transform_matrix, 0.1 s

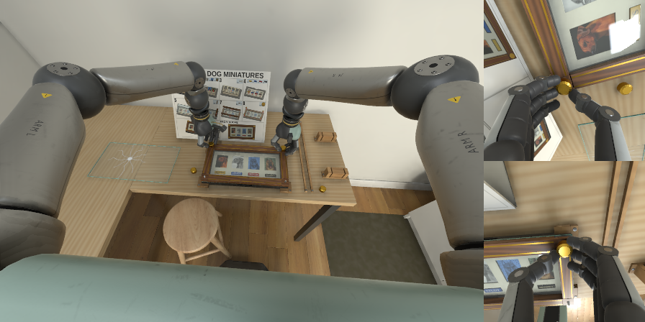R 629 -136 54, -2 -2 -100, 1 -100 2, 15, tips 0 -16 143, 23 13 146, 0 16 146, -23 11 145. L 640 187 56, 3 -1 -100, -93 37 -3, 15, tips 0 16 143, 23 -15 145, 0 -17 146, -23 -14 145. Base. Head 4 54. Camera 129 6 655, 58 4 -82, 7 -100 0
right matrix: 1.000 0.011 -0.018 0.629 0.011 -1.000 -0.021 -0.136 -0.018 0.021 -1.000 0.054; gripper: 0.015; thumb: 0.000 -0.016 0.143; index: 0.023 0.013 0.146; middle: 0.000 0.016 0.146; ring: -0.023 0.011 0.145
left matrix: -0.375 -0.927 0.026 0.640 -0.927 0.375 -0.014 0.187 0.003 -0.029 -1.000 0.056; gripper: 0.015; thumb: 0.000 0.016 0.143; index: 0.023 -0.015 0.145; middle: 0.000 -0.017 0.146; ring: -0.023 -0.014 0.145
base: 0.000 0.000 0.000
head: 0.070 0.951

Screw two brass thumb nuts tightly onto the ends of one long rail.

right matrix: 0.888 -0.460 -0.028 0.632 -0.460 -0.888 -0.020 -0.133 -0.016 0.030 -0.999 0.055; gripper: 0.000; thumb: 0.000 -0.008 0.141; index: 0.023 0.009 0.145; middle: 0.000 0.010 0.144; ring: -0.023 0.010 0.145
left matrix: -0.761 -0.649 0.024 0.645 -0.649 0.760 -0.026 0.183 -0.001 -0.036 -0.999 0.056; gripper: 0.000; thumb: 0.000 0.008 0.140; index: 0.023 -0.010 0.145; middle: 0.000 -0.011 0.145; ring: -0.023 -0.012 0.144
base: 0.000 0.000 -0.001
head: 0.068 0.950
